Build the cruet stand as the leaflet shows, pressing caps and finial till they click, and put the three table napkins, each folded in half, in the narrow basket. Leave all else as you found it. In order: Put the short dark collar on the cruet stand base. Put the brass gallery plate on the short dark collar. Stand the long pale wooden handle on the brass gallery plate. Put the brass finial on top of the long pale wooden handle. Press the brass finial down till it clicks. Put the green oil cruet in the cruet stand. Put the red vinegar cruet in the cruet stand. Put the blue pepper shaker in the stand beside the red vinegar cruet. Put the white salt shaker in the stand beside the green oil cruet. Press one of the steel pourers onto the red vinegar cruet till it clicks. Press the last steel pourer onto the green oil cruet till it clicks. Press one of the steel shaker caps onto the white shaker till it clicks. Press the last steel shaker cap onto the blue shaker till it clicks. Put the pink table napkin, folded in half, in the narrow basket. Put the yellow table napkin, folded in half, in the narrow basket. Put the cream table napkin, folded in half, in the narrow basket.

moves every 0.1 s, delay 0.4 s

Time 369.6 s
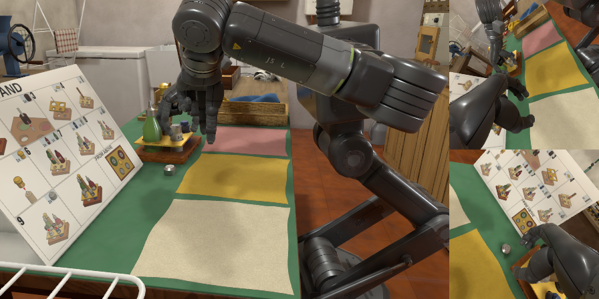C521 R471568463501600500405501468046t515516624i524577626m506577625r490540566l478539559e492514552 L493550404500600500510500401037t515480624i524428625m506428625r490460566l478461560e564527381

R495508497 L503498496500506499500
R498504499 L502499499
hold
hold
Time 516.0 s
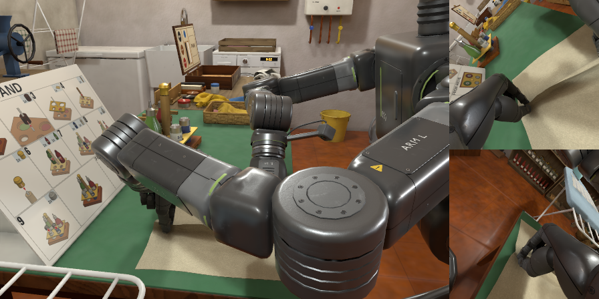C521 R521592385500600500485500401000t511537623i518542623m506544566r491540559l479540553e525552487 L473591394500600500485500401000t515459624i517447626m506456566r491460559l479460554e523546320

Rr500502499 Lm500499499r499499499l500499499
Lr500499499
Lr500498499
hold
hold
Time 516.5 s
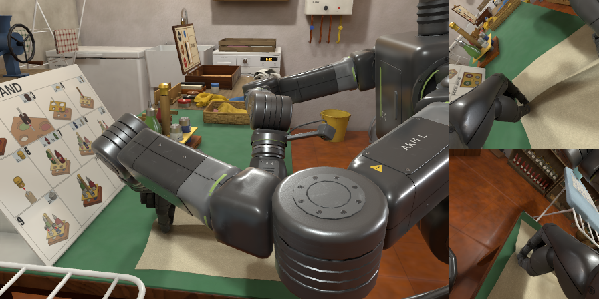C521 R521592385500600500485500401000t511537623i518543623m506545563r490541557l478541551e525552487 L473591394500600500485500401000t513458624i516447626m506456563r490459557l478459551e523546320

R500500501 L501501500
R500498501 L501499500
R500495500 L501496500
R501492500 L501492500
R502489501 L501489500
R501488501 L501488501
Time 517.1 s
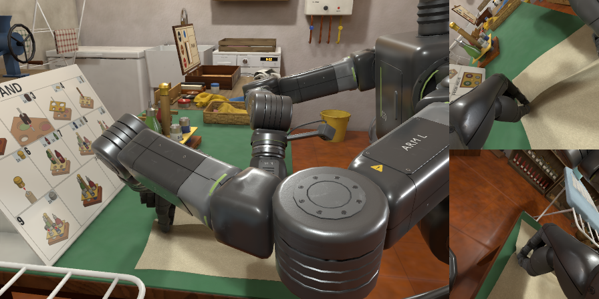C521 R521592385500600500485500401000t511537623i518543623m506545563r490543556l478542551e525552487 L473591394500600500485500401000t513458624i516447626m506455563r490457556l478458551e523546319

R501489501i505478486 L501489501
R501492501 L501491501
R501495500
Ri504481489
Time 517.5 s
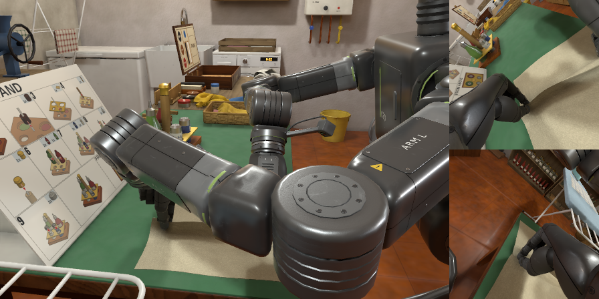C521 R520589385500600500486500401000t510538623i518543623m506545563r490543556l478542551e525551487 L473589393500600500486500401000t513458624i516447626m506455563r490457556l478458551e523545319

hold
Rt507522491i503485491m500501499r500501498l500501499
Rt506512496i502492496m500501497l500501498
Rt505503499i501501500r500501498
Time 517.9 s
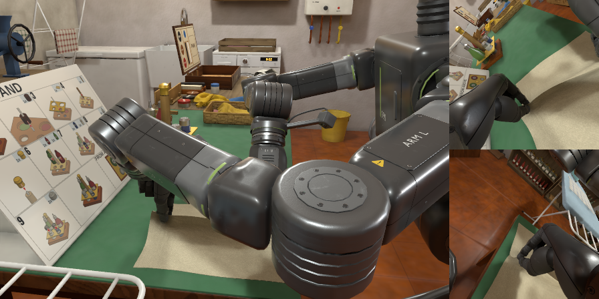C521 R520586385500600500485500401000t510538623i518542622m506545563r490543556l478542551e524549487 L473586393500600500485500401000t513458624i516447626m506455563r490457556l478458551e523544319

Rt504500500i501503501m500499500r499501500
Rt503498500i501507502m500499502
Rt501486503i499519505m500496516r500496506l501498502
Rt499468503i500539503m498509545r500495533l503492516
Rt501459501i503548499m498539560r498525562l502501543
